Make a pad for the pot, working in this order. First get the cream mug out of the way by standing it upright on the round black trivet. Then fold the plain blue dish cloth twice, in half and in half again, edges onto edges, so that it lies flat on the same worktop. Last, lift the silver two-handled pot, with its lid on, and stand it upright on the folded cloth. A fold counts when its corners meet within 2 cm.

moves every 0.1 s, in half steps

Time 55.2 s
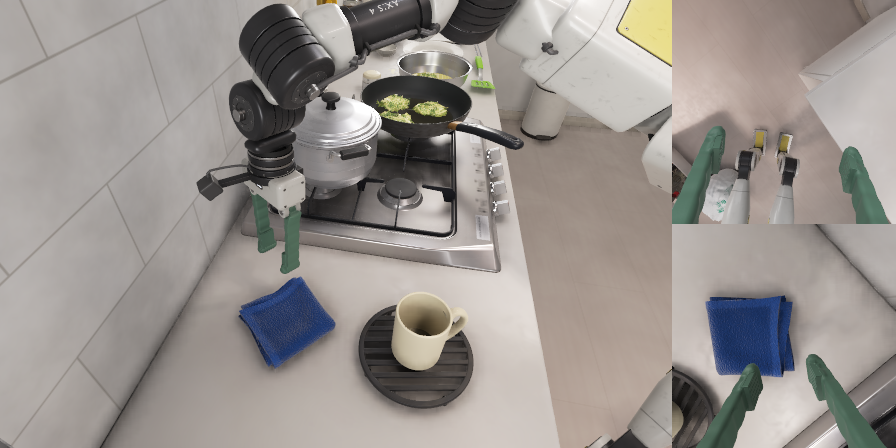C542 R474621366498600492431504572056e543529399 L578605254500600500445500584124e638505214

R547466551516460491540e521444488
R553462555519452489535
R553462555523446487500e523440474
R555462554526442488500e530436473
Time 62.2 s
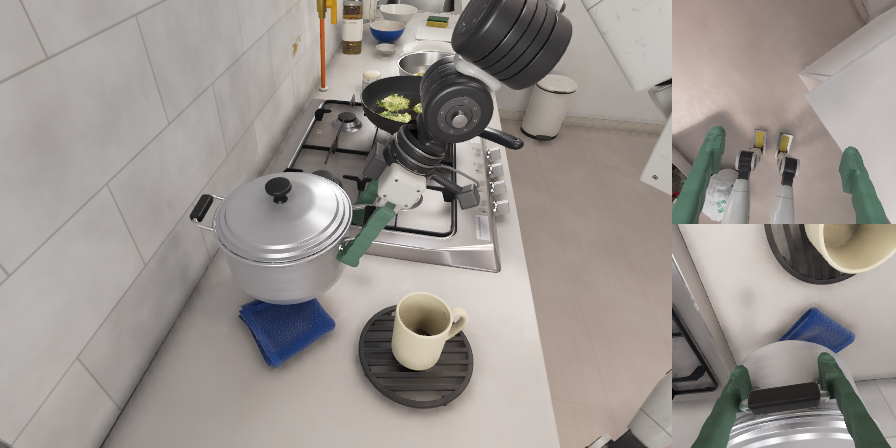C542 R503606361458591507487502401074e568501411 L578605254500600500445500584124e638505214

R487528447500480504500
R490532454500488504500
R492534468499494503500
R496534482499498503500e472526497
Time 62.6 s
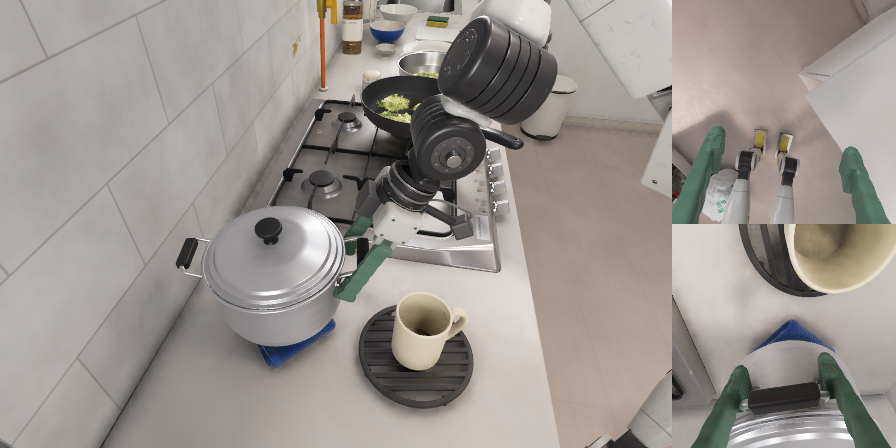C542 R500615351458591502498502400074e562503404 L578605254500600500445500584124e638505214

R499528492e473538514
R499526498e481528511 L501500502
R500518500e490514507
R502508499500500504500e497504503
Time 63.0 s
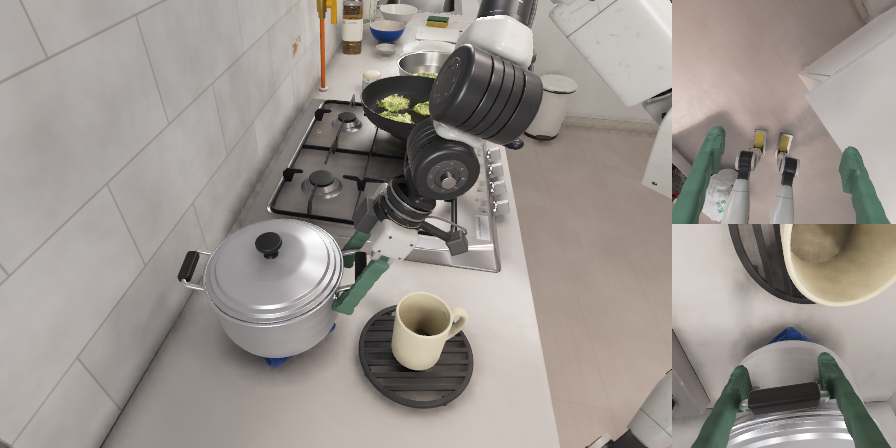C542 R500620350457590502498501400074e557510405 L578605254500600500445500584124e638505214

R502502499500500504500e501498502
Re502496499
hold
R500498500499500503500
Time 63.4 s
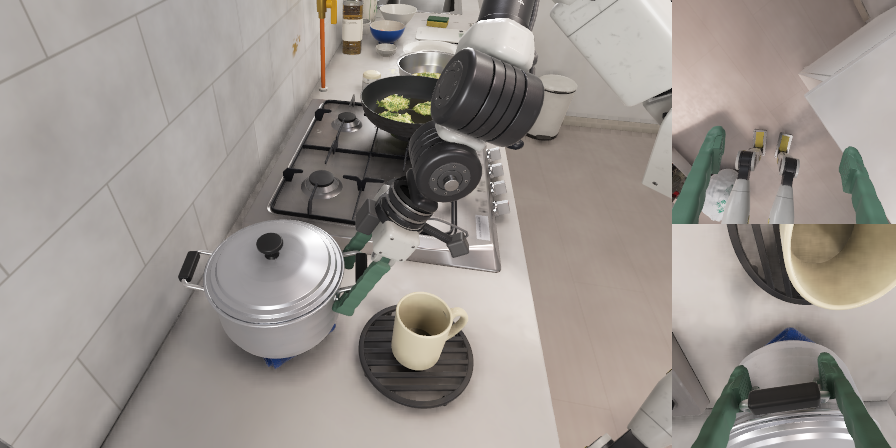C542 R500621350456590502498501400074e557509405 L578605254500600500445500584124e638505214

hold
hold
R502500499
R500506500500500500524
hold
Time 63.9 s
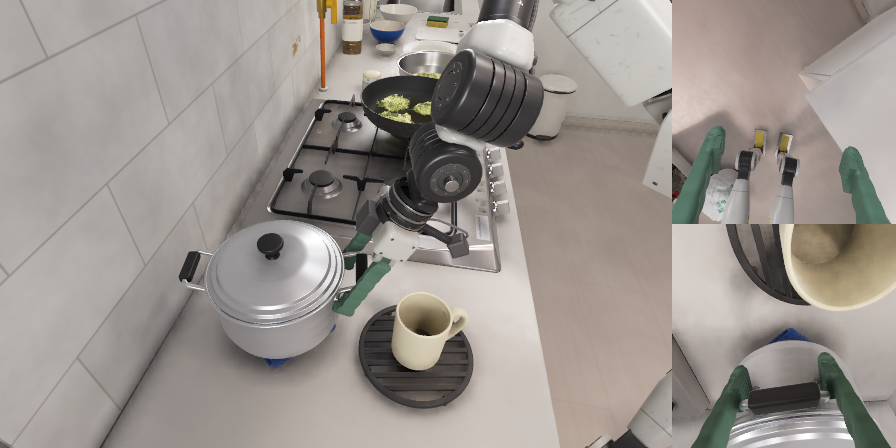C542 R500621350456590501498501400074e556510405 L578605254500600500445500584124e638505214

hold
hold
hold
hold
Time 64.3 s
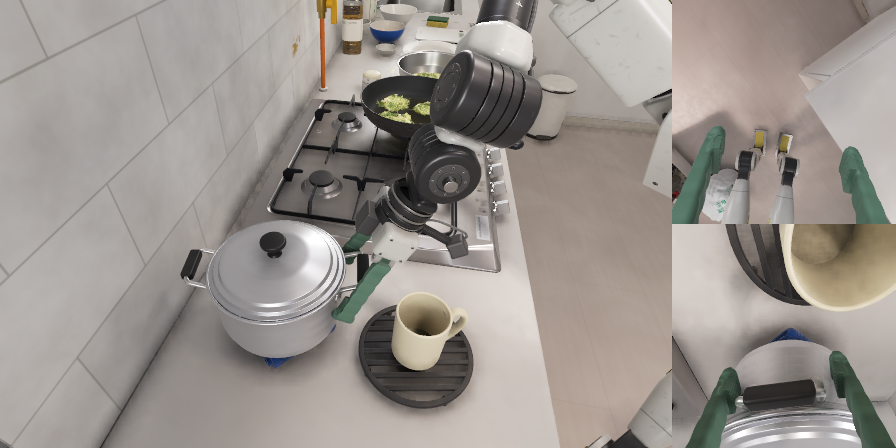C542 R500621350456590501498500400098e556510405 L578605254500600500445500584124e638505214

R502500499
R504494500
R509484500
R515472500
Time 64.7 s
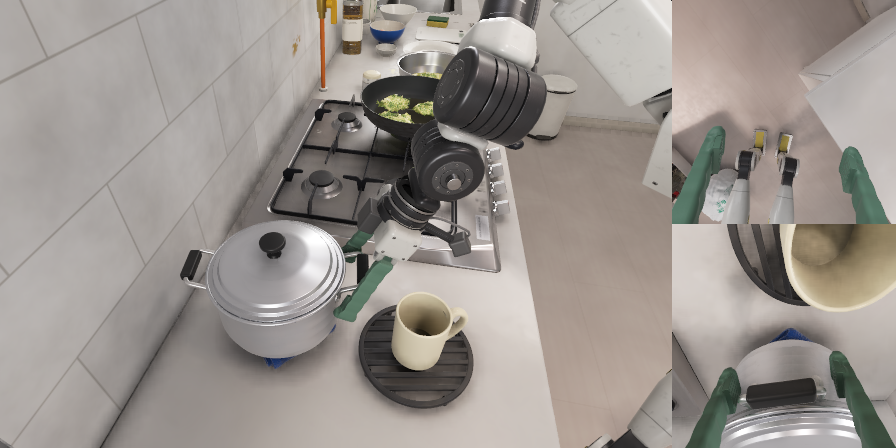C542 R501620350456590501498500400098e557509406 L578605254500600500445500584124e638505214

R520460500
R528448498
R537442499
R541440499
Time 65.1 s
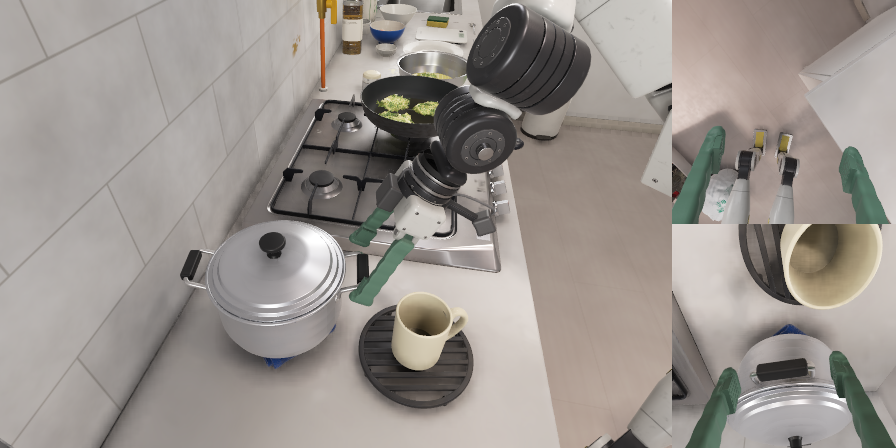C542 R507609350456590501498500400098e564503409 L578605254500600500445500584124e638505214

R541444499
R532458499
R522474499
R509488500
